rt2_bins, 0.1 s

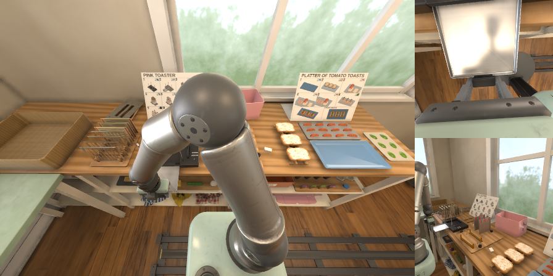R 210 358 843, 1 0 -100, 3 -100 0, 49. Base. Camera 9 150 1481, 64 0 -77, 0 -100 0

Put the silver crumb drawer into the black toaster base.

0 134 128 128 128 128 128 164 128 128 128
